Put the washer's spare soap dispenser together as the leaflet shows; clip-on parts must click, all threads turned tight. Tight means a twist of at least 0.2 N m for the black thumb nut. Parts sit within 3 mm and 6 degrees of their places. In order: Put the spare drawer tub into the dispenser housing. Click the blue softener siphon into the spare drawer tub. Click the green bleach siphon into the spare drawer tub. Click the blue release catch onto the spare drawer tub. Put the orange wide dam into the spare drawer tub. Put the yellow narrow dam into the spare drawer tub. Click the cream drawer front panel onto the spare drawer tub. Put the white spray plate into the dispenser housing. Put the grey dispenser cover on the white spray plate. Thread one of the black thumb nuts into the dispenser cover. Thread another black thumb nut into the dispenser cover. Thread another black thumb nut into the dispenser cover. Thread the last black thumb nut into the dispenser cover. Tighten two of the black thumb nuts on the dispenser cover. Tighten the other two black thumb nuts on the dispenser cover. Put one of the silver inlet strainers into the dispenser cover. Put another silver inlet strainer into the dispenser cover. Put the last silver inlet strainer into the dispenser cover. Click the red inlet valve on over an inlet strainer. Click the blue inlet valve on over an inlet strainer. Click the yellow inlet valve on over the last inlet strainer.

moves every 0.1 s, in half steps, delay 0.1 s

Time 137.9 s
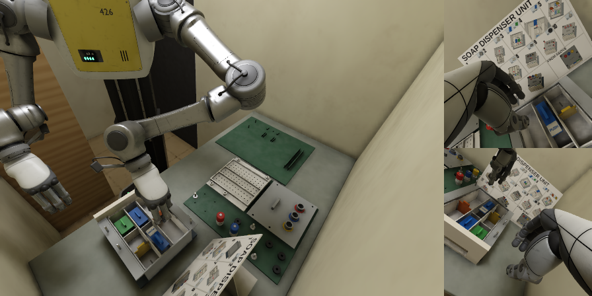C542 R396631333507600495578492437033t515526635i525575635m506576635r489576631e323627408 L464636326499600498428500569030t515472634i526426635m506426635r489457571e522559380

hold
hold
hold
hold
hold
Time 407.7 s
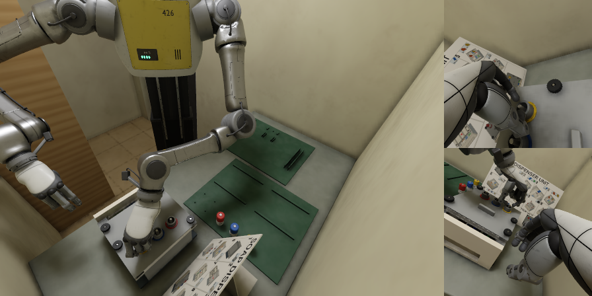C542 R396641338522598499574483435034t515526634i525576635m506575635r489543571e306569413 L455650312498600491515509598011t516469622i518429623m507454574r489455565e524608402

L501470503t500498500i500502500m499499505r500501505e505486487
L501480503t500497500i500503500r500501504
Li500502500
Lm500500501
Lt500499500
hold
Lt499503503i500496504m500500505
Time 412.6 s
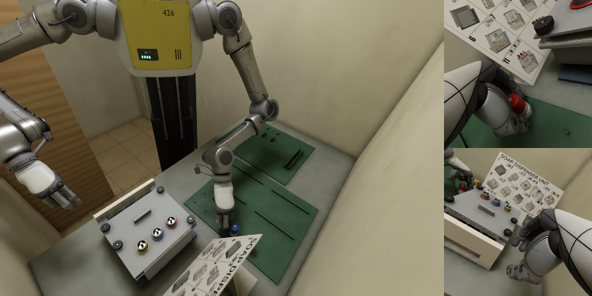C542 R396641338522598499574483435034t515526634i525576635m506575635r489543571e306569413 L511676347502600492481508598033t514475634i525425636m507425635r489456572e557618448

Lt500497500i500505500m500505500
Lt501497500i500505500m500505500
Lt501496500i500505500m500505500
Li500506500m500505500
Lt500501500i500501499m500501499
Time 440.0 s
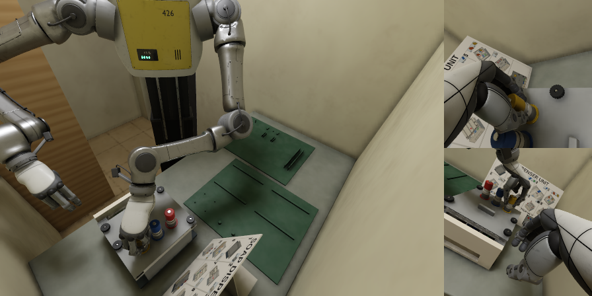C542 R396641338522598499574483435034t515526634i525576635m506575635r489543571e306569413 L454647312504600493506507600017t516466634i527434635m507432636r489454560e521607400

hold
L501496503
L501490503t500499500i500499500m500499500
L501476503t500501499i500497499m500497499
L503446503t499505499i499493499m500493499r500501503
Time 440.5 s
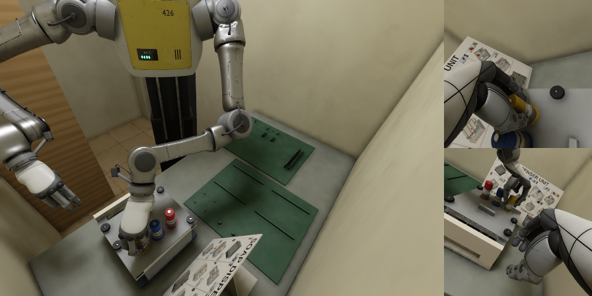C542 R396641338522598499574483435034t515526634i525576635m506575635r489543571e306569413 L454646312503600493506507600024t515470635i527431636m507429637r489454560e521606399

L503416508t499507499i499490499m500491498r500501506e510474476
L505404526t498511499i499490500m500491499r500501506e515474478
L508406544t499509500i500491501m500493500r500501506e518484488
L521430577t499504501r500501505e528506511
L535458596r500501504e541522531
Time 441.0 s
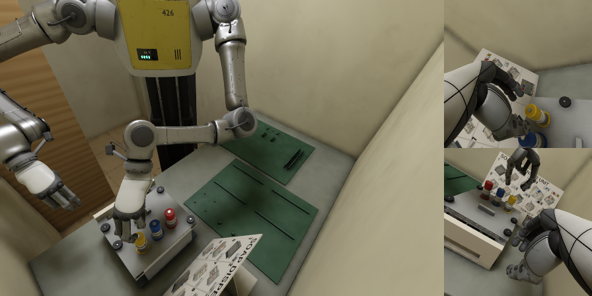C542 R396641338522598499574483435034t515526634i525576635m506575635r489543571e306569413 L455624318503600492507508599049t513482633i526418635m507417635r489456568e526603398

L565482571e556518537
L583496529e566504530
L574502493
L548502476
L522500483
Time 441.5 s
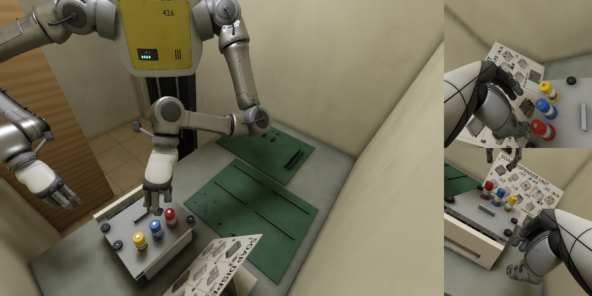C542 R396640339522598499574483435034t515526634i525576635m506575635r489543571e306569413 L471621328503600493507507600050t513482634i526416636m507416635r489456571e539604404

L506498496
L501498503
hold
hold
hold
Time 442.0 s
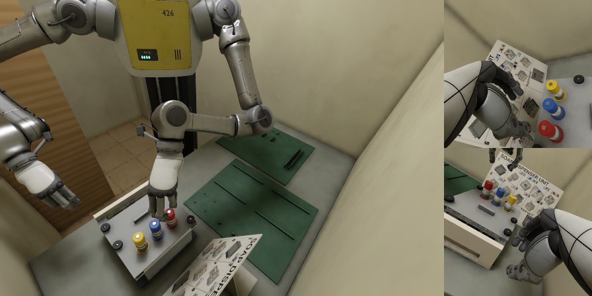C542 R396641339522598499574483435034t515526634i525576635m506575635r489543571e306569413 L472621326503600493507507600050t513482634i526416636m507416635r489456571e540604404

hold
hold
hold
hold
hold
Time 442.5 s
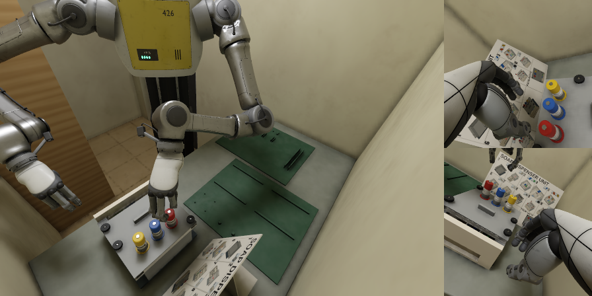C542 R396641338522598499574483435034t515526634i525576635m506575635r489543571e306569413 L472621326503600493506507600050t513482634i526416636m507416635r489456571e540604404

hold
hold
hold
hold
hold
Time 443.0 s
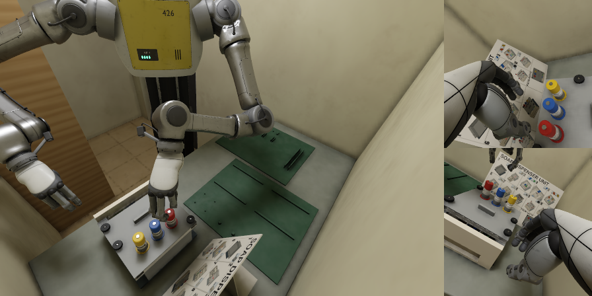C542 R396641338522598499574483435034t515526634i525576635m506575635r489543571e306569413 L472621326503600493506507600050t513482634i526416636m507416635r489456571e540604404

done
